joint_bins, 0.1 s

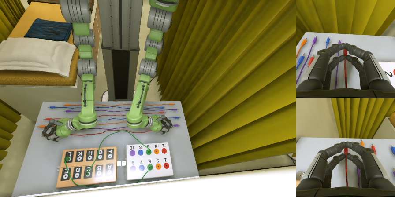R joints -6 -7 57 45 84 114 -39, 537 -363 76, 8 -85 -52, -100 -8 -2, 0, tips 18 -4 146, 18 6 146, -18 8 147, -18 -8 147. L joints -16 -3 67 24 77 129 -33, 522 281 75, -1 85 -52, 100 2 2, 0, tips 18 2 145, 18 -6 146, -18 -8 147, -18 8 147. Torso joints 746. Base. Camera 795 4 851, -51 19 -84, 10 98 16

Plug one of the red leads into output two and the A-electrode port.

129 134 135 127 128 144 125 0 128 128 128 128 127 127 128 127 127 128 129 127 133 129 134 132 133 136 130 0 128 128 128 128 128 128 128 128 128 128 128 128 128 128 128 128
